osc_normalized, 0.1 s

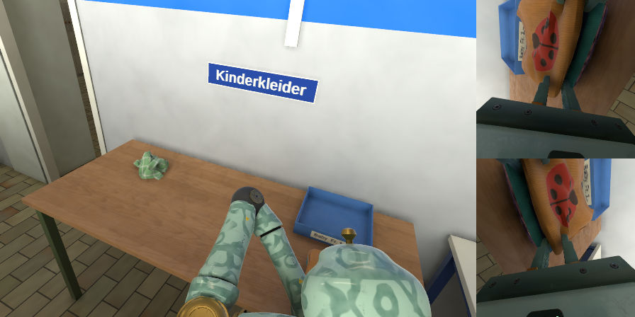R 448 -66 893, 75 3 -65, 66 -1 76, 24. L 447 58 890, 75 -4 -66, -66 0 -75, 24. Base. Camera -146 101 1665, 80 32 -51, 41 -91 6

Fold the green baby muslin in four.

[-0.027, 0.000, 0.008, -0.004, 0.033, 0.000, 0.56, -0.022, -0.002, 0.004, -0.003, 0.031, 0.001, 0.57, 0.000, 0.000, 0.000]
